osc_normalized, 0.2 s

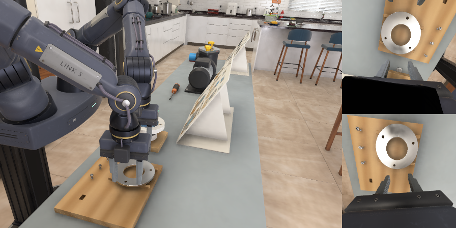R 461 -310 71, 0 0 -100, 99 12 0, 50. L 442 -162 83, 0 1 -100, -99 -13 0, 50. Base. Camera 649 -769 486, -16 89 -43, 98 20 5

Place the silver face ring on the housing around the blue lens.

[0.000, 0.000, 0.000, 0.000, 0.000, 0.000, 0.09, 0.003, -0.012, -0.048, -0.002, 0.010, -0.019, 0.10, 0.000, 0.000, 0.000]
